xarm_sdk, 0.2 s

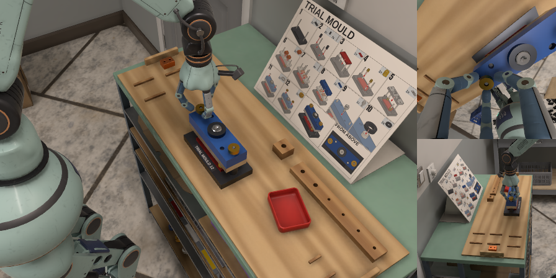R 334 -267 126, 0 0 -100, -100 -3 0, 33, tips 0 -24 146, 22 12 147, -22 12 146. Base. Camera -225 -749 848, 51 42 -75, 62 -79 -2
arm.set_servo_cartesian([334.1, -266.6, 126.5, -179.8, 0.1, -88.5])
arm.set_gripper_position(200)
arm.move_thumb(0.0, -24.5, 146.4)
arm.move_index(21.5, 12.2, 146.8)
arm.move_middle(-21.8, 12.2, 146.2)
base.move(0.0, 0.0, 0.0)

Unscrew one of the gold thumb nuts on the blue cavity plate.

arm.set_servo_cartesian([334.1, -266.6, 126.5, -179.8, 0.1, -116.0])
arm.set_gripper_position(160)
arm.move_thumb(0.0, -19.5, 146.4)
arm.move_index(16.5, 9.2, 146.8)
arm.move_middle(-17.8, 10.2, 146.2)
base.move(0.0, 0.2, 0.0)
